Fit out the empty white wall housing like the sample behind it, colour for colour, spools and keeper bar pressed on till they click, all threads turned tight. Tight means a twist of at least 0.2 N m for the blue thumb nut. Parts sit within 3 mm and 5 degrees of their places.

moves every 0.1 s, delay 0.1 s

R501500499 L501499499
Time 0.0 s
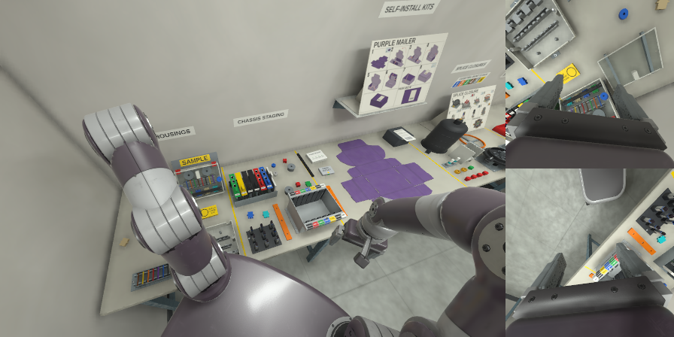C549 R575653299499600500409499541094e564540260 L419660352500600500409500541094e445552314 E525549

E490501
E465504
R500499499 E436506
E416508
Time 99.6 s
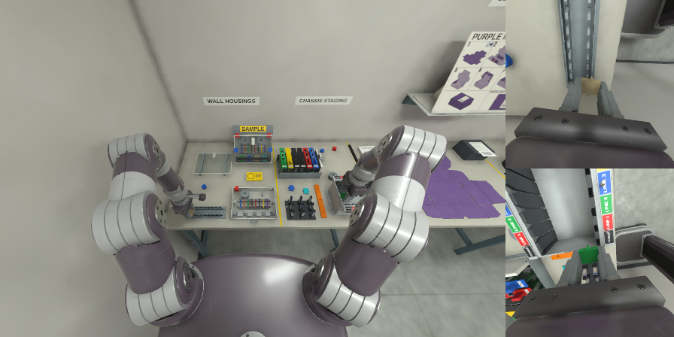C551 R599680353500600500501500400032e579568315 L427702343500600499487499401032e434579322 E500552

hold
hold
hold
R488498499
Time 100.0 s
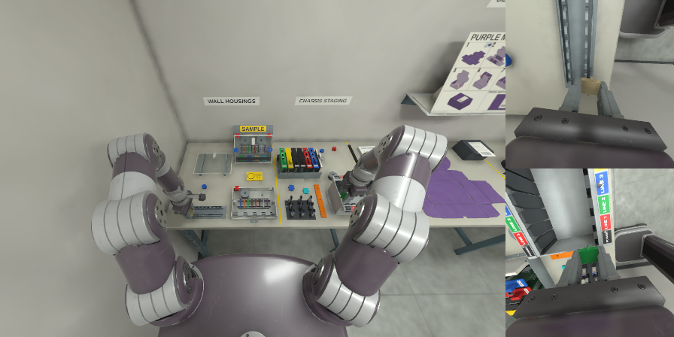C551 R600680354500600500501500400032e579568316 L428701344500600500487500401032e434579323 E500552

R474497498
R460501496
R451505496
R447508496
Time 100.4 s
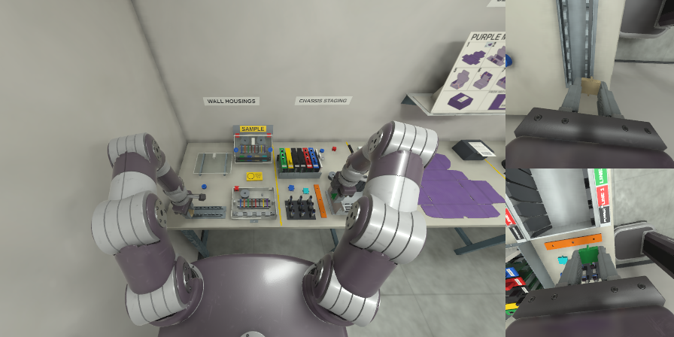C551 R587680352501600500501500400032e573566316 L428701344500600500487500401032e434579322 E500552

R447508496
R447508496
R447509496
R447509496
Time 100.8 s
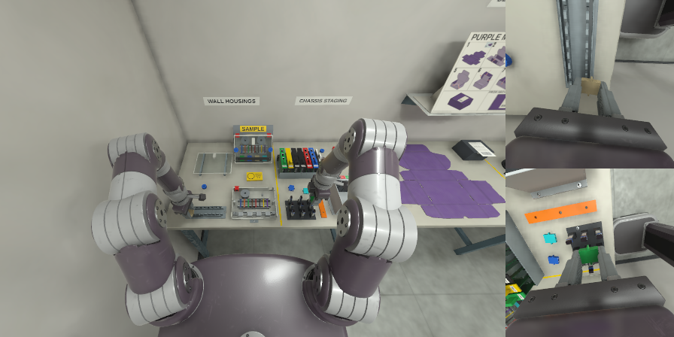C551 R564684351501600500501500400032e560565318 L428701344500600500487500401032e434579322 E500552

R447508496
R447508496
R447509496
R447509497
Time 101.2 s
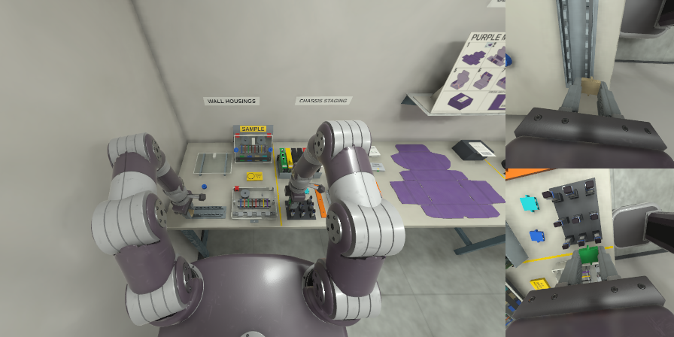C551 R541688349501600500501500400032e546567320 L428701344500600500487500401032e434579322 E500552

R447508496
R447508496
R448509496
R448509496501500502500
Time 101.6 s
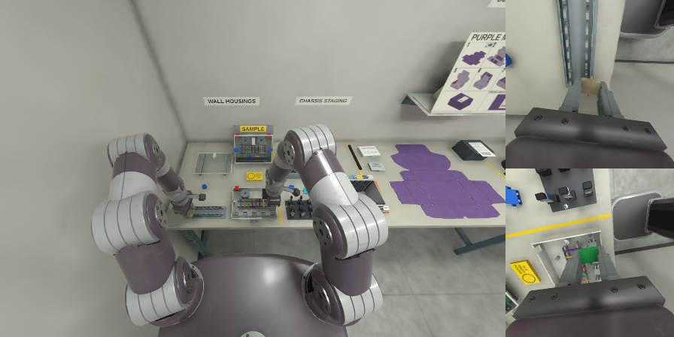C551 R518692347501600499501499400032e530571320 L428701344500600500487500401032e434579322 E500552

R447508497
R447508497
R450509496
R459512497
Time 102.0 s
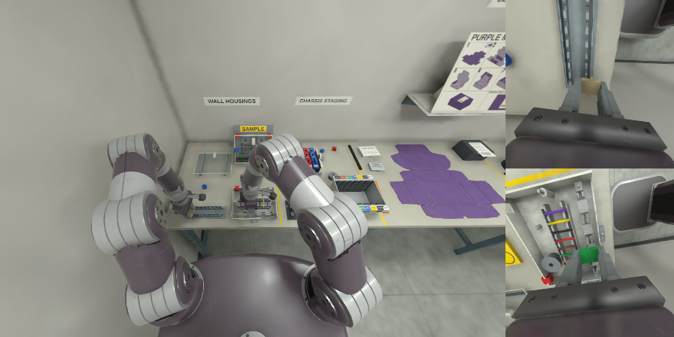C551 R495696345500600500501500400032e516576318 L428701344500600500487500401032e434579322 E500552

R470514497
R484509498
hold
hold
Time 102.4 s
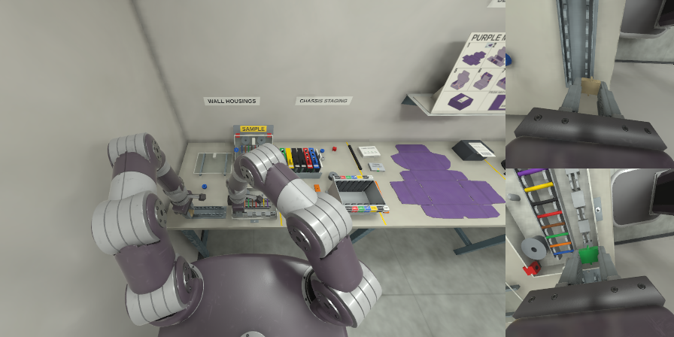C551 R485701344500600500501500400032e507583317 L428702344500600500487500401032e435579322 E500552

R501499500500500500500
hold
hold
hold
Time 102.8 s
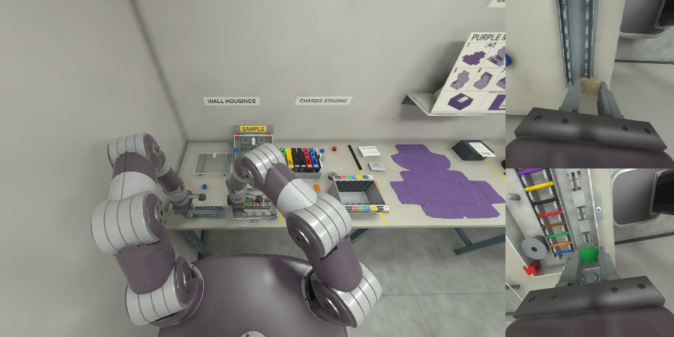C551 R484700344499600500501500400032e507583317 L428702344500600500487500401032e434579322 E500552

hold
R502499499
R503500499
hold
hold
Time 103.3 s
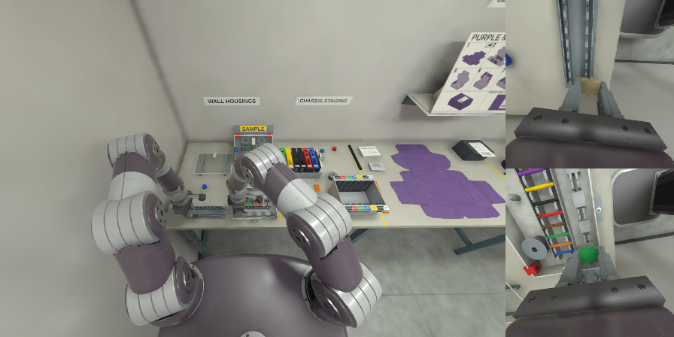C551 R485701344499600500501500400032e507583317 L428702344500600500487500401032e434579322 E500552

hold
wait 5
R501503499
R500507500
R500510500
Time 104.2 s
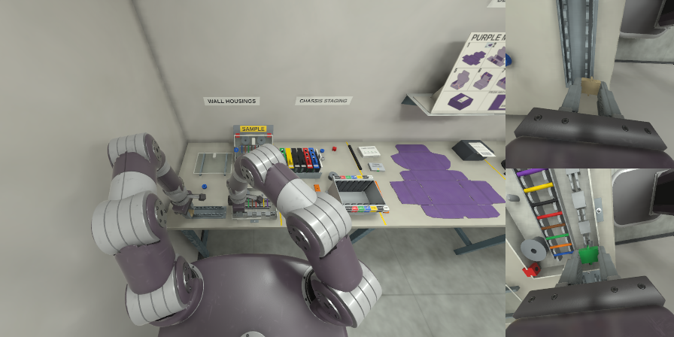C551 R485702344500600500501500400032e507584318 L428702344500600500487500401032e434579322 E500552

R500511499
R500510500
R501510499
R501506499
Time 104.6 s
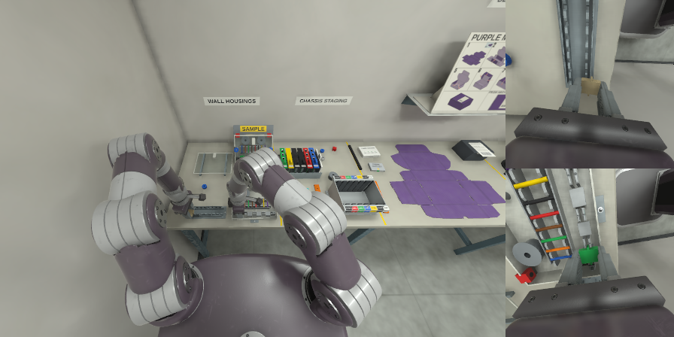C551 R485707345500600500501500400032e506588319 L428702344500600500487500401032e434579322 E500552

hold
hold
R501500499500500499510
R501500499500500499505
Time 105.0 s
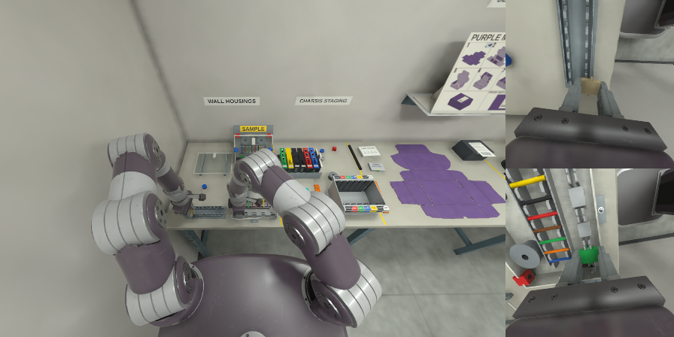C551 R485708345500600500501500400034e506589319 L428702344500600500487500401032e434579322 E500552

hold
hold
R501495500
R501488499
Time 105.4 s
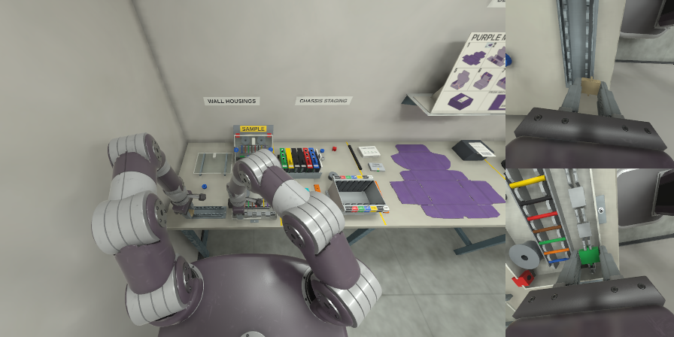C551 R485708344501600500501500400037e506590319 L428702344500600500487500401032e434579322 E500552

R507480498
R519472496500502500500
R533473494500504500500 L507496499
R546482492500504500500 L519492500500499500500
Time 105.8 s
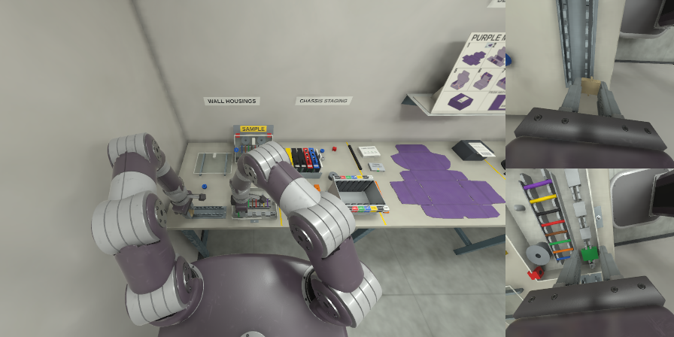C551 R490699344500600500499500400037e509582318 L428701344500600500487500401032e435579322 E500552

R553489490500505500500 L532492501500498500500
R555491490499505500500 L544494502500498500500
R555491490499505500500 L551496501500497500500
R555490490500505499500 L553496501501497500500
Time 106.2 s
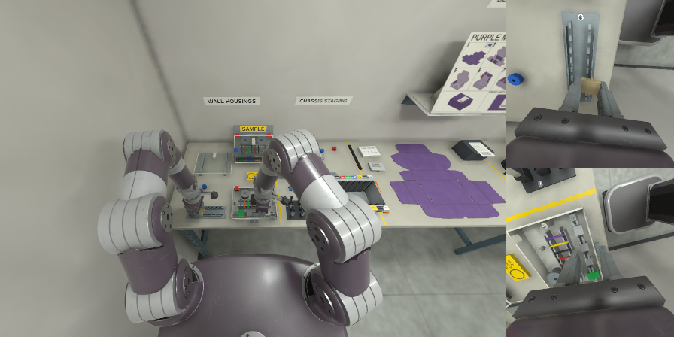C551 R512694341499600500492500400037e522573318 L443699344499600499490499400032e444576323 E500552

R555490489500505499500 L553496501501497499500
R555491489500505499500 L553497500500497499500
R555491490500506499500 L553497501
R555491490499506499500 L553498502500498499500
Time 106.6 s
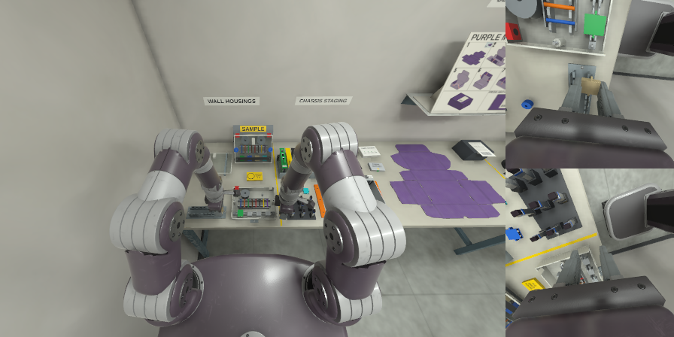C551 R536690337499600501484500401037e538566317 L466698345499600500494500400032e461575323 E500552

R551491490499505499500 L553499502500497499500
R544492492500504499500 L553499502500497499500
R530495494500503499500 L552500501500497499500
R513497496 L552500501500497499500
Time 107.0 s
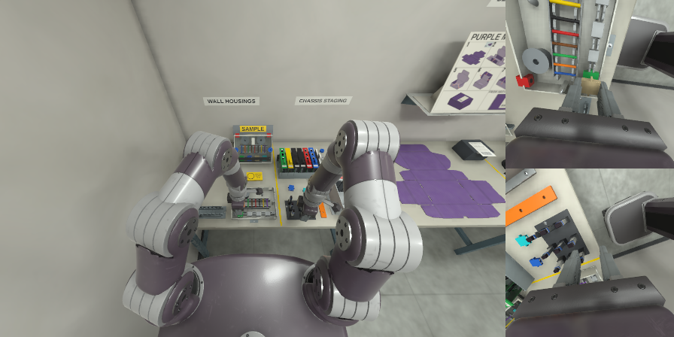C551 R555686334499600500477500403037e553563314 L489697346499600500498500400032e476577321 E500552

R503498498 L546503501500497500500
L535507501
L522508500500499499500
L509504500
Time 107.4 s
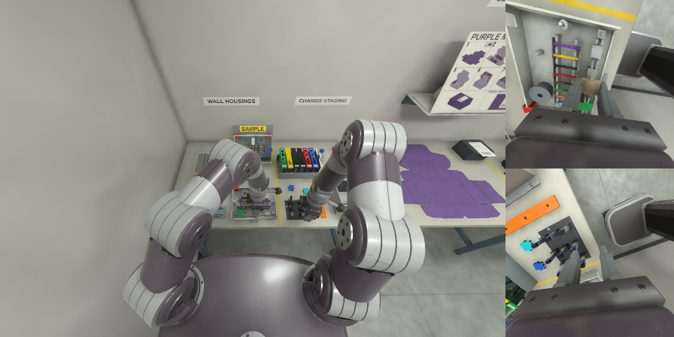C551 R557686334500600500477500403037e555562313 L507699347498600500502500400032e488581319 E500552

hold
L499499499
hold
hold
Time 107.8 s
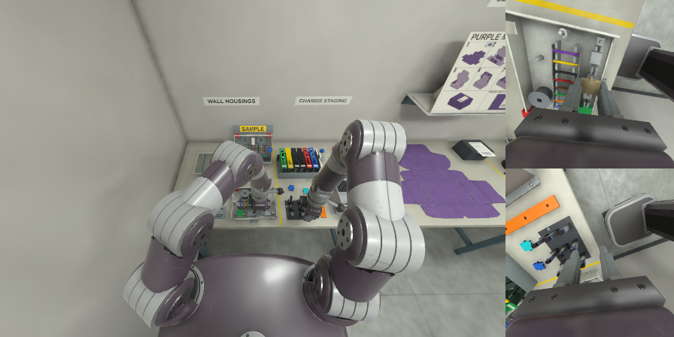C551 R558686334500600500477500403037e555562313 L508700347499600500502500400032e490583319 E500552

hold
R498500500 L499500499
hold
R498499499
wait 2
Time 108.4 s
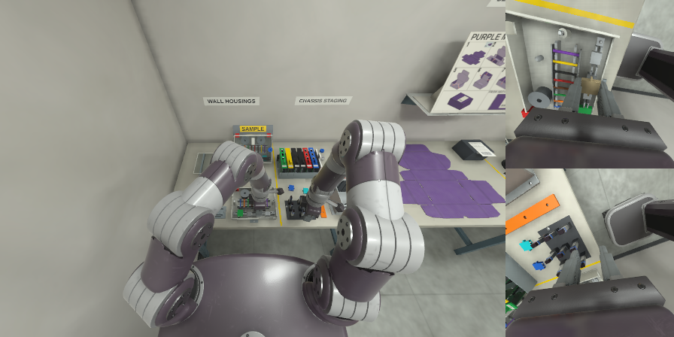C551 R557686334500600500477500403037e555562314 L508700347499600500502500400032e490583319 E500552

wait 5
L499503498501500499500
L499507498
L499509497500500498500
L499510498
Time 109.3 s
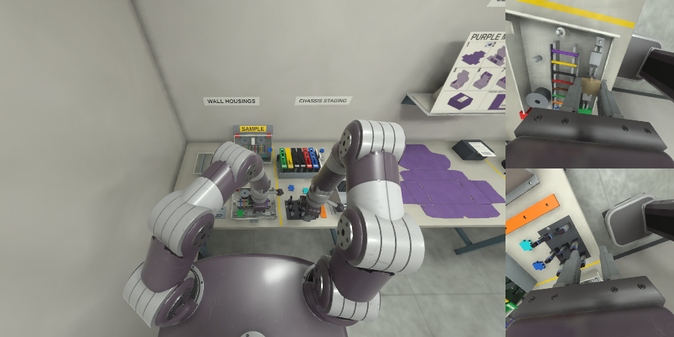C551 R557686334500600500477500403037e555562314 L508702347500600500502500400032e490584319 E500552

L499510499
L499509498
L499509499
hold
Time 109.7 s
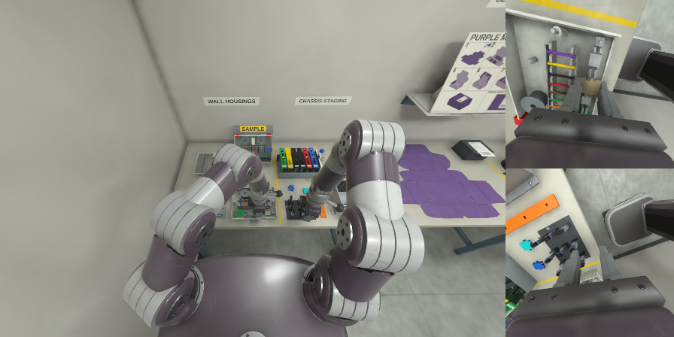C551 R557686335500600500477500403037e555562315 L508705347501600500502500400032e490586321 E500552

hold
L500500499
L500500499501500499510
L499500499500500500505
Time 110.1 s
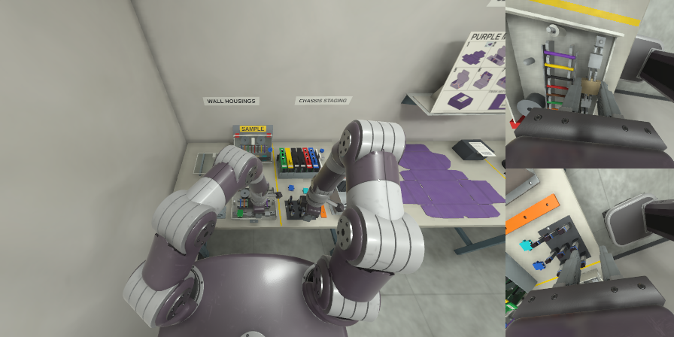C551 R557686334500600500477500403037e555562314 L508707346501600500502500400032e490588321 E500552

L499500499500500500500
hold
hold
hold
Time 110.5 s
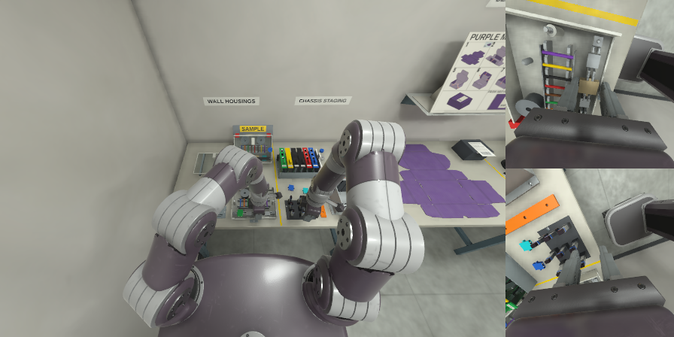C551 R557686335500600500477500403037e555562314 L508707346501600500502500400041e490588321 E500552

L499499501
L499492500
R499498500500500500511 L499484499
R498497510 L495475499500504500500
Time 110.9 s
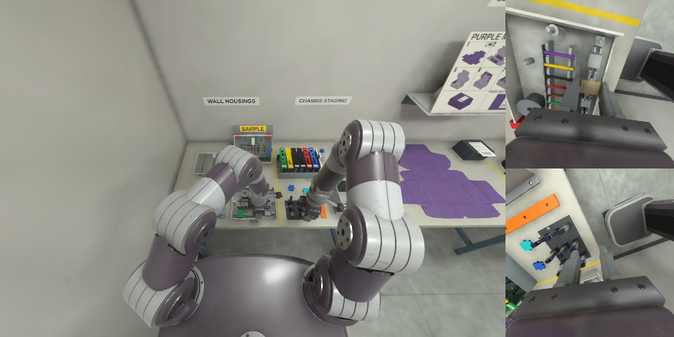C551 R557686334500600500477500403037e555562313 L508706346501600500502500400037e490587320 E500552

R497498522 L489471497500509500500
R496502535 L484476496500512500500
R495506545 L480484496500515500500
R494508549 L479488496500516500500
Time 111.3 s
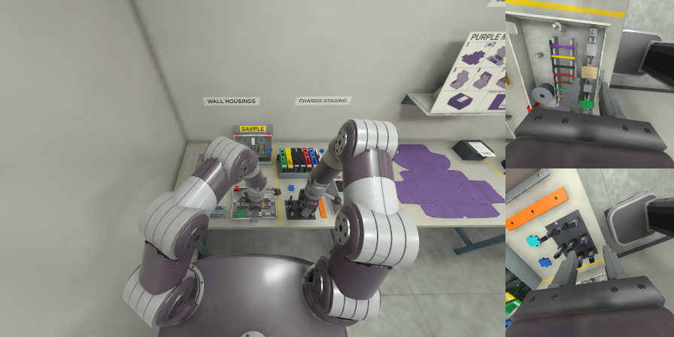C551 R556686344500600500477500403048e554565318 L504696346502600501490501400037e486577318 E500552

R494508550 L480489495500516501500
R494509549501500499500 L480489494500516501500
R495513547 L479489494499516500500
R495521543 L479489495499516500500
